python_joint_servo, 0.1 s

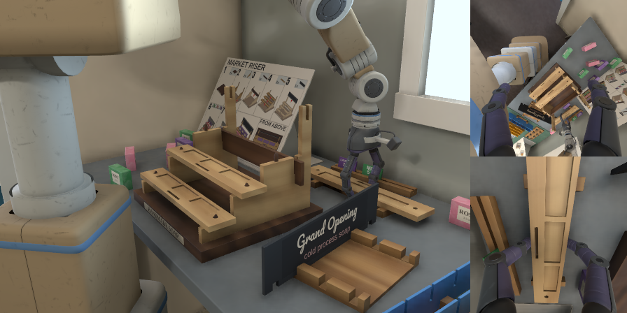R joints 57 30 -126 20 -36 30 -30, 387 -513 27, 0 0 -100, -71 70 0, 53, tips 0 -34 146, 0 35 147. L joints 123 7 -83 117 -84 33 24, 260 74 469, 0 0 -100, 100 0 0, 126, tips 0 75 146, 0 -74 147. Torso joints 693. Base. Camera -575 -425 436, 92 20 -33, 20 -98 -4
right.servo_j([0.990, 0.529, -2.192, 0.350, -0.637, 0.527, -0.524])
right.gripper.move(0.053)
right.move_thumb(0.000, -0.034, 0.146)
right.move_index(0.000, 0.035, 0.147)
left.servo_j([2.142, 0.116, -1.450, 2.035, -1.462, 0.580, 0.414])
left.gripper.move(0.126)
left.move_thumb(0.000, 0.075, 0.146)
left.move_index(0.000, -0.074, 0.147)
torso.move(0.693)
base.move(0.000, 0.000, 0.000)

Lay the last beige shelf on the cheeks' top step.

right.servo_j([1.074, 0.666, -2.019, 0.601, -0.771, 0.325, -0.632])
right.gripper.move(0.037)
right.move_thumb(0.000, -0.016, 0.142)
right.move_index(0.000, 0.008, 0.140)
left.servo_j([2.142, 0.116, -1.449, 2.036, -1.462, 0.580, 0.415])
